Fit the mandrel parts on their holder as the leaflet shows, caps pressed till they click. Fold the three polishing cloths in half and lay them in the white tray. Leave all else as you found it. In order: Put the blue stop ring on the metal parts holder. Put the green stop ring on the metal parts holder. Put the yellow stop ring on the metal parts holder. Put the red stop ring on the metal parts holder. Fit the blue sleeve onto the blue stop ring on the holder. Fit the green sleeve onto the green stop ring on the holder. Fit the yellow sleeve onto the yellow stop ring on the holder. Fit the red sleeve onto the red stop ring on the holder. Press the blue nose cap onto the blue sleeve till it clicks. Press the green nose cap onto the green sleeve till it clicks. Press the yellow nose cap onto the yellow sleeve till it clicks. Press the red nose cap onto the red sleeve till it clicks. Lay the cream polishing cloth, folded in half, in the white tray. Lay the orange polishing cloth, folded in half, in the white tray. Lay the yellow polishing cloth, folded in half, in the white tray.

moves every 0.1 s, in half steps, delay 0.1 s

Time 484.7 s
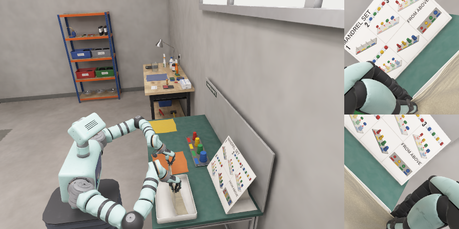C527 R496733482500600500599500513000t512529606i517539604m504541607e452703407 L488733538501600500401501487000t515469606i516459605m504464605e432690603

R476520496 L476518496
R476518496 L476520496
R476518496 L476520496
R476518496 L476518496
R476518496 L476518496
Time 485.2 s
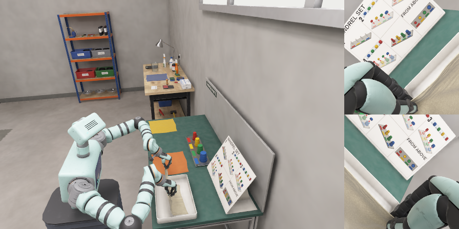C527 R490739481500600500599500513000t512529606i517539604m504541607e450706405 L482739537500600500401500486000t515469606i516459605m504464605e431693604

R478516497 L478516497
R482514498 L482514498
R485510499 L485510499
R489506501 L489506501
R494502500
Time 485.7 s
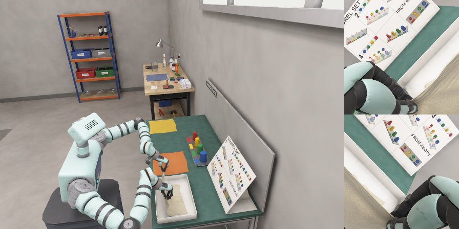C527 R485744480500600500599500513000t512529606i517539604m504541607e449708403 L477744536500600500401500487000t515469606i516459605m504464605e431695605

hold
hold
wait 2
R494500498 L494500500
R492504499 L490504499
R488508498 L484508497
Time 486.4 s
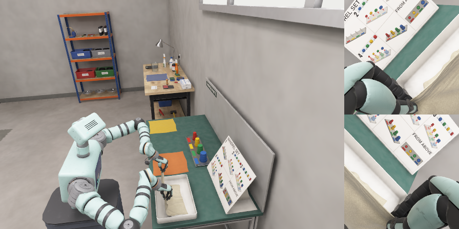C527 R484745480500600500599500513000t512529606i517539604m504541607e449709403 L476745536500600500401500487000t515469606i516459605m504464605e431695605

R484512497 L480510498
R482516496 L478512497
R484518497 L478516497
R498518499 L484518499502502501500
R512520502499500502500 L494518500501502503500
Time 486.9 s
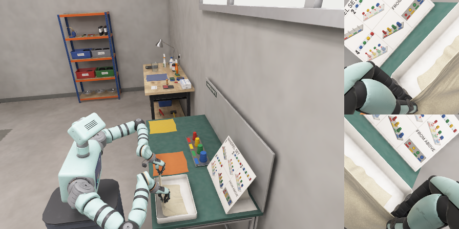C527 R481750479500600500599500513000t512529606i517539604m504541607e448711402 L472749536500600500401500487000t515469606i516459605m504464605e431697605

R518518502499500504500 L506518502
R520516502499500504500 L516518503499500504500
R520514502499500504500 L520518504498500506500
R518514502499500504500 L520516504499500504500
R518514502501500504500 L520514502499500502500
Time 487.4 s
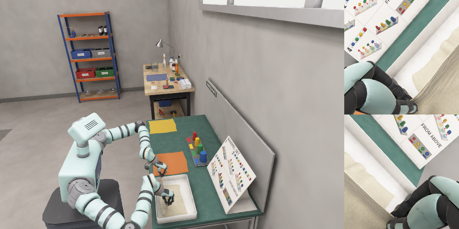C527 R486756480496600499599504513000t512529606i517539604m504541607e448714404 L475755536496600499401496487000t515469606i516459605m504464605e431701605

R520514502 L520514502499500504500
R520514502499500502500 L522516505501500504500
R520516502499500504500 L522516505
R520516502499500504500 L520516504499500502500
R520514502499500504500 L520516502499500504500
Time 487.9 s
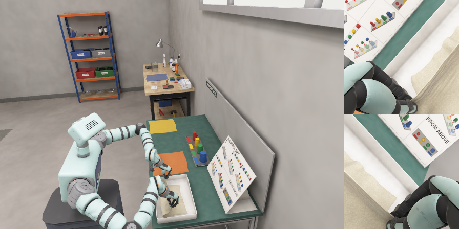C527 R492761481492600499599508513000t512529606i517539604m504541607e449717406 L481760537492600500401492487000t515469606i516459605m504464605e432704603

R520514504 L522516503499500504500
R520514502501500503500 L522516505499500504500
R520514502501500504500 L520514504499500504500
R520512502499500504500 L520514502499500504500
R520512502499500504500 L522516505501500504500
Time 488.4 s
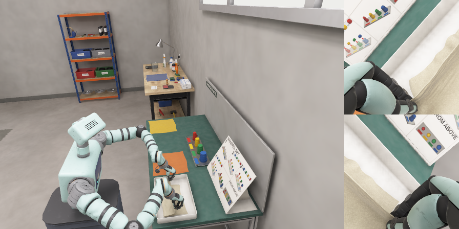C527 R498766481488599499598512513000t512529606i517539604m504541607e450720409 L487765537488599498402488487000t515468606i516459605m504464605e433708601

R520514502 L522516505
R520514502499500502500 L522514503499500504500
R520512502499500504500 L520514502499500504500
R520512502501500504500 L520514504499500504500
R520514502501500504500 L522512505499500504500
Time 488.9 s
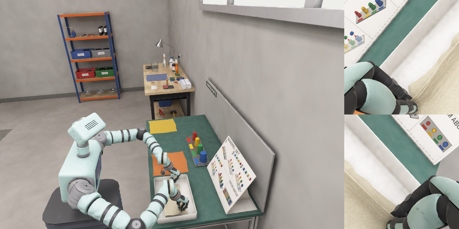C527 R505770482484599498598517513000t512529606i517539604m504541606e452722414 L494771538483599498402483488000t515468606i516459605m504464605e435711597

R518512502 L518512502
R515508501499500502500 L516510503499500502500
R510506501 L510506501
R508504502 L506504502
R502500501500500500500 L503500503502500501500
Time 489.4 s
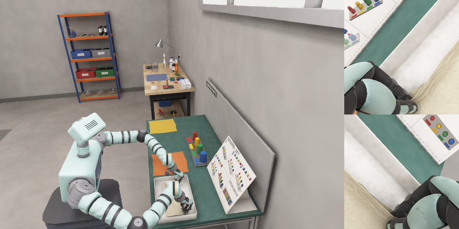C527 R509774483481598498597519513000t512529606i517539604m504541606e453723418 L499774538480598497403480488000t515468606i516458605m504464605e436713594

hold
hold
R498496499
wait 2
L500498500499500502500
R498498499
